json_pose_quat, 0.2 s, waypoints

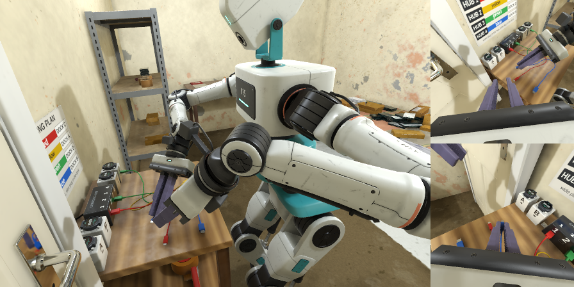R 454 143 68, 42 62 -67, 83 -56 0, 11. L 408 297 182, 56 -43 -71, -61 -79 0, 25. Base. Camera 347 692 511, -13 -90 -41, -98 17 -7
{"right": {"position": [0.454, 0.143, 0.068], "rotation": [0.192, -0.807, -0.427, -0.359], "gripper": 0.011}, "left": {"position": [0.408, 0.297, 0.182], "rotation": [0.123, 0.875, -0.296, 0.362], "gripper": 0.025}, "base": [0.000, 0.000, 0.000]}

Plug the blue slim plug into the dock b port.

{"right": {"position": [0.469, 0.143, 0.067], "rotation": [0.163, -0.839, -0.360, -0.373], "gripper": 0.000}}
